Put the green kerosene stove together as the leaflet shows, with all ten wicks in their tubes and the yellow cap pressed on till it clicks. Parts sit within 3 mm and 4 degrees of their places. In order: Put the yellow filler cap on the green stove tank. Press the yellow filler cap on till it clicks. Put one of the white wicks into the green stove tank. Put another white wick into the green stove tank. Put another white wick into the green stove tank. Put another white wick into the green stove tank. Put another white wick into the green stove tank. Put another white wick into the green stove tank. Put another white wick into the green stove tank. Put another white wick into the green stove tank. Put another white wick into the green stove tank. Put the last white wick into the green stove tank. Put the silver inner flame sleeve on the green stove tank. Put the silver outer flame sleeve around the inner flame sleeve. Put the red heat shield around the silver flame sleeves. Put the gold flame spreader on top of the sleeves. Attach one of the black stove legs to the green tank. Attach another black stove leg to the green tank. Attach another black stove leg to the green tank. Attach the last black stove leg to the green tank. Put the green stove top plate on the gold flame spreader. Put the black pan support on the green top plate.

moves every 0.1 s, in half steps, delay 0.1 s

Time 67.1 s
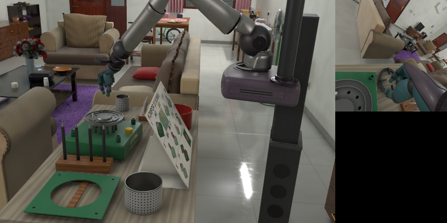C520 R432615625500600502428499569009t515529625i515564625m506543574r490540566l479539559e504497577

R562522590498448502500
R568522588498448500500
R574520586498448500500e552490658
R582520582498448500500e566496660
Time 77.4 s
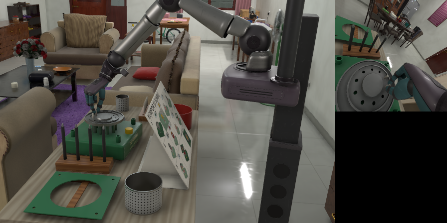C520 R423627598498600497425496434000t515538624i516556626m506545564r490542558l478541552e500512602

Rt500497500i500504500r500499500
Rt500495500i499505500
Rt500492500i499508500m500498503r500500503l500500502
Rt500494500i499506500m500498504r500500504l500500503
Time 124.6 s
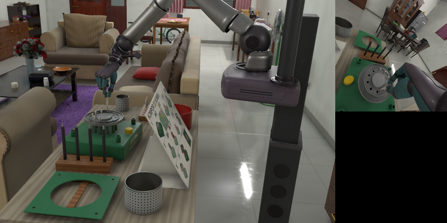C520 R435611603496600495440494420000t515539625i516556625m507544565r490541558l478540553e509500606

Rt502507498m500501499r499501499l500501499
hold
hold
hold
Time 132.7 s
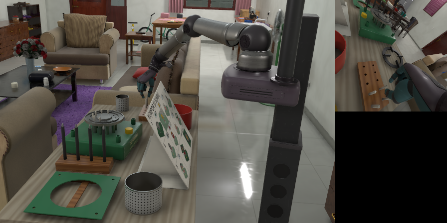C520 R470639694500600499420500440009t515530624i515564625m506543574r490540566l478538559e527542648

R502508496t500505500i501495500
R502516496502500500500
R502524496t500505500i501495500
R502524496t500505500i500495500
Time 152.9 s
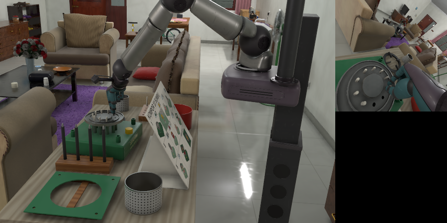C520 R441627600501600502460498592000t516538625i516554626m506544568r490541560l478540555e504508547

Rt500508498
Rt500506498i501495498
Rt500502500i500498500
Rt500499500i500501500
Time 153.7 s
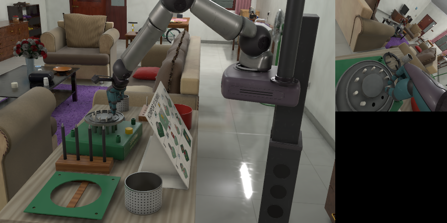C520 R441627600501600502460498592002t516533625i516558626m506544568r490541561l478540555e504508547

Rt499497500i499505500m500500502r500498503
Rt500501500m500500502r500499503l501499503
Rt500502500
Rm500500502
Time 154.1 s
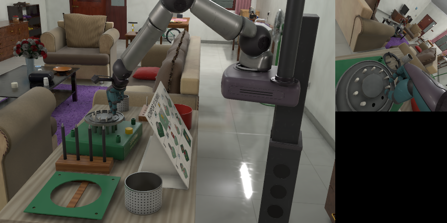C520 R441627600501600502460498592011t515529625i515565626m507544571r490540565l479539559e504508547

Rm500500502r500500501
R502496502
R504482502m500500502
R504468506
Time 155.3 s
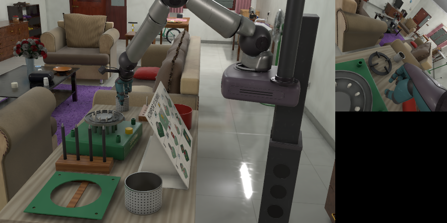C520 R448624626502600501472499596010t515529624i515565626m507544574r490540566l479539560e501506561

R550520648500520502500e478522596
R550520648500520502500e482524602
R550520648500520500500
R550520648500522500500
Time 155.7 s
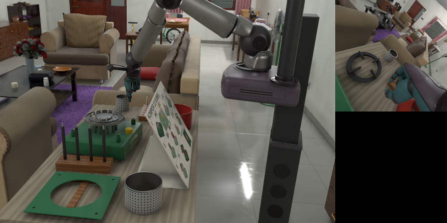C520 R454627646501600501481499598010t515529624i515565626m507544574r490540566l479539560e499508573

R550520648500522500500
R550520648500522502500
R550520646500520502500
R550520646498520502500
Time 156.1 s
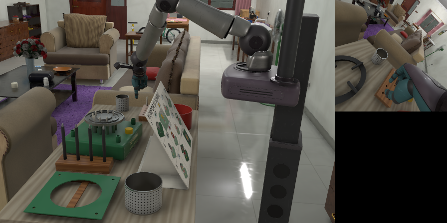C520 R461631669501600501493500600010t515529624i515565626m507544574r490540566l479539560e497512590

R550520646498520502500
R548520642500520502500
R544518626500518502500
R536518602500514500500
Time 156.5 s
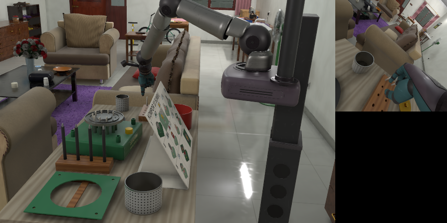C520 R468634694500600500504500600010t515529624i515565626m507544574r490540566l479539560e501520612

R524524568500510500500
R514530538
R508526516
R504516506
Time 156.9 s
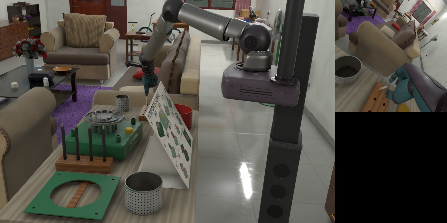C520 R471639702501600499509501600010t515529624i515565626m507544574r490540566l479539560e503526619

hold
hold
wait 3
R500498496
hold
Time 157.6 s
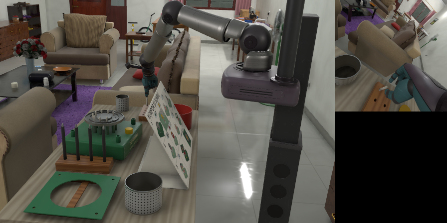C520 R471639703501600499509500600010t515529624i515565626m507544574r490540566l479539560e503527619

hold
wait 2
R502508498t500505500i501493500
R502516496500500502500
R502524496i501493499
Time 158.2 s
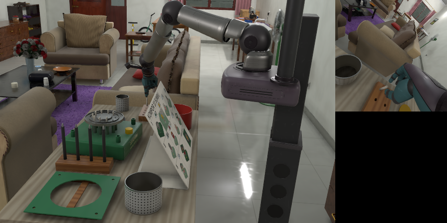C520 R471640702501600499509500600009t515530624i515563626m507544574r490540566l479539560e503527619

R502524496t500504500i501493499
R502518498t500504500i501494500
R502510498t500504500
Rt500501500i500498500
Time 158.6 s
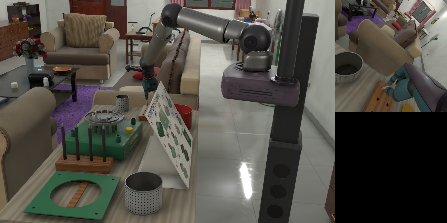C520 R471643702500600499509501600000t515536625i516554626m507544574r490540566l479539560e502530619

Rt500504498i500494497m500500498r500501499l500500499
Ri500495498m500500497r500500498l500500498
Rt501506498i501494498m500500497r500500497l500500497
Ri501495499m500500497r500500497
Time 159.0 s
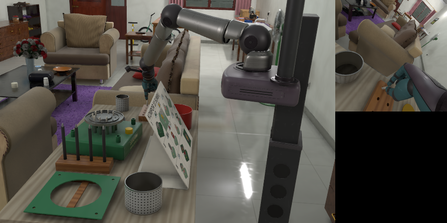C520 R471644702500600499509501600000t515536624i516553625m507544572r490540564l479539558e502530619

Rm500500497l500501498
R502496500r499501498
R502482500e506486504
R502464498e508470500
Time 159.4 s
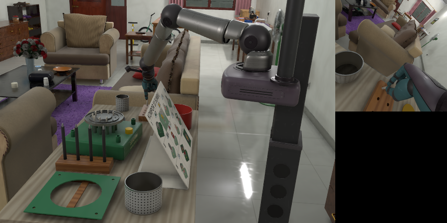C520 R471644702500600499509501600000t515537624i517552626m507544569r490540562l479540556e502530619

R502440496e510450494
R500420488e510436486
R490408460502502500500e504422460
R482408430e496418434
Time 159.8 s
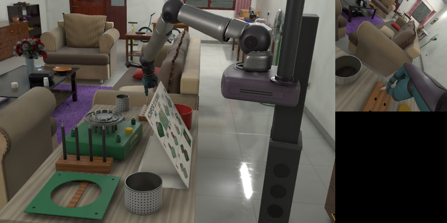C520 R471635701500600500509500600000t515537624i517552626m507544569r490541561l478540556e504520617

R474422396502504500500e486426408
R468438374502504500500e482438392
R466456360502504498500
R464464354502504498500
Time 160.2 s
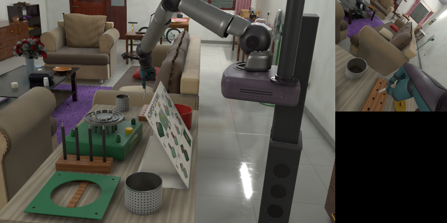C520 R468624689499600501510499599000t515537624i517552626m507544569r490541561l478540556e502512606

R464468352502506498500t501506499i501494498m500500499r500501499l501500499
R464470352502506500500i501493498m500500498r500501498l500500498
R464472350502506500500i501494498
R464472352502504500500t501504499
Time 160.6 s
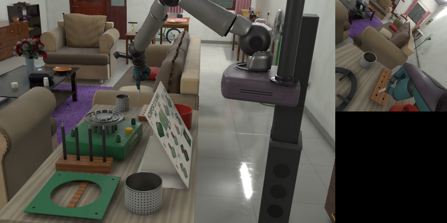C520 R461618663500600502513498599000t515538624i517552626m507544567r490541560l478540554e500505582

R464472352502504500500i500496499l501500500e510480400
R464472352502504498500t500506499i500498499m500500501r500500501l501500501e514482408
R462472352502504498500e518484414
R470476372502504498500t500508499i500497499
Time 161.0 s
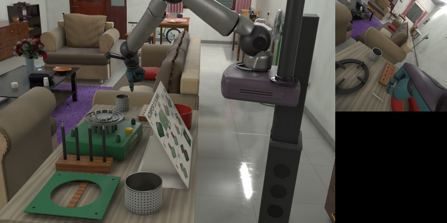C520 R456614640500600504516496599000t515538625i517549625m507544567r490542560l479540554e503502567

R480484416t500507499i500499500m500500501r500500501l500500501
R492492458500502500500t500506499i500500501m500500503r500499502l500500502
Rt501507498i501497499r500499503
Rt501506498r500499502
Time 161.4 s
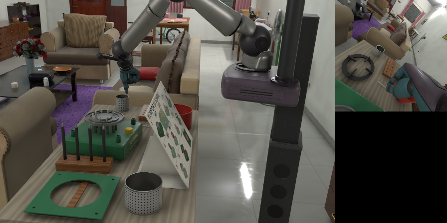C520 R453612627501600505517495598000t514540625i517551625m507544569r490541561l478540556e504501561

R502498500t501505498i501497499
Rt501503499i500499500m500500501l501500501
Rt500503499m500499502r500500501l501499501
Rr500500502l500499501
Rt500506498i500496498m499500500r500500501
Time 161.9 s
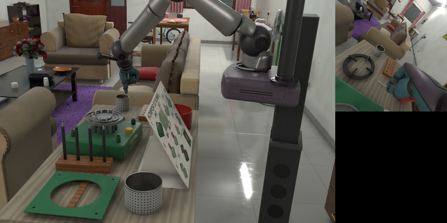C520 R452612626501600504517496598000t515539625i517551626m507543572r490540564l479539558e504501561

Rt501506498m500500498r500501498l500501499
Rt501505498i501497499l501501498
Rt501502499i500501500m500500499r500500499l501500500
Rm500500501r500499501
Rt501504499i500501500m500500502r500499502
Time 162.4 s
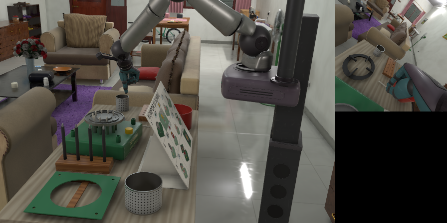C520 R452612627501600504517496598000t514538625i517549625m506543571r490541563l479540557e504501561

Rr500500501l500500501
hold
Rt500504499
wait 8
Rt500503499i500502500
hold
hold
Ri500501500
Rt501504499
hold
hold
hold
hold
hold
Ri500502500
hold
hold
hold
hold
Rt500503498
hold
Rt500504499i500501500m500500499
Rt500505498i500500499m500500498r500500499l500500499
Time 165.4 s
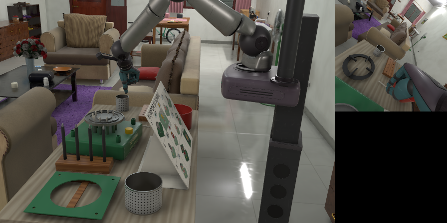C520 R452612627501600504517496598000t514538624i518549625m507543572r490540564l479539558e504501561

Rt500505499i500501500r500500498
Rt500496501i499512503l500500499
Rt500477503i498529504m500500501r500501500
Rt499463502i498549500m500500503r500500502l501500501
Rt501459499i499544497m500500503l500500502
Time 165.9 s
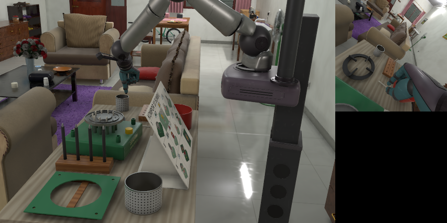C520 R452612627501600504517496598005t514532625i517559628m507543571r490540563l478539557e504501561

Rt502471496r500500502l500500502
Rt501482496i500516496m500500501r500500502
hold
hold
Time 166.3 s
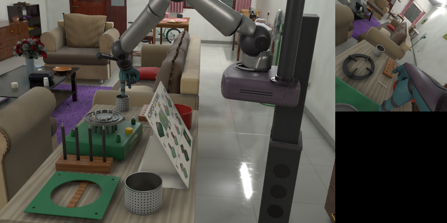C520 R452612627501600504517496598068t515490624i516603625m507543574r490541565l478539559e504501561

hold
R504490504t500508502i499492502
R508484508t500517501i499489501
R514494516500502500500t500516500i499488501
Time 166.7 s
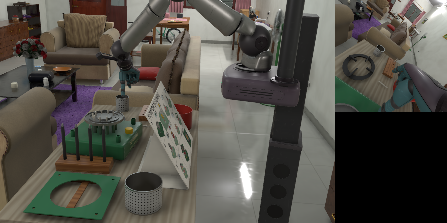C520 R452611627501600504517496598065t515491624i515599626m506543574r490540566l478539559e505500561

R518516524t500512495i500493498
R520542528498504500500t500510490i500492490
R522558530498504500500t501511484i501489484
R522566530498504502500t501510487i501490484
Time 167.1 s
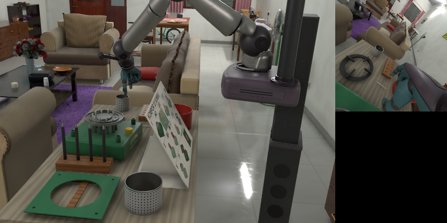C520 R455614630501600504518496598039t515510617i515585620m507543574r490540566l478539559e503503563

R522568530498504502500t501512492i501490491
R522568530498504502500t501510497i501490497
R522570530498504500500t501512499i501488499
R522570530498504500500t501508500i501493500
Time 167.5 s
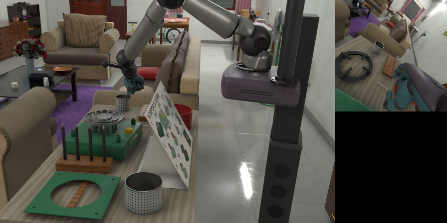C520 R457625634500600503521497598019t517523606i517571608m506543574r490540566l478539559e499510566

R522570530498504500500i501495500
R522568530498504502500i500497500
R522568530t499494499
R522568530498504502500t500498499i501495499m500500497r500500497l501500498
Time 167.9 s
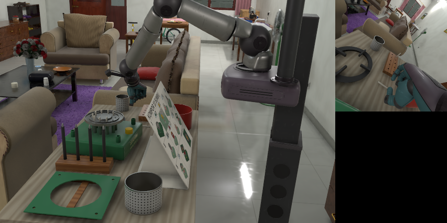C520 R460634638501600502523498597009t518530607i518565608m507543574r490540566l478539559e496516568

R522568530t500499500i500499500m499500500r499500500l501500500
R522570530498504500500t500503499i500498499m500500499r500500499
R522570530t500503500i499502500m500500502r500500502
R520570528498504500500t500501500i500499500m500500501r500500501
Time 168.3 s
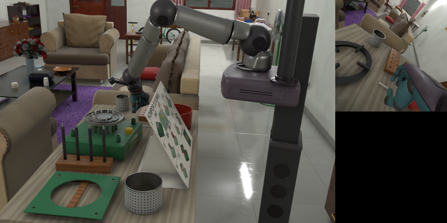C520 R463647643500600501525499597009t517529606i518562607m506543573r490540565l479539559e492527573

R520568526t500501501i500501501l500500501
R516564520e492552528
R512556514
R506538506
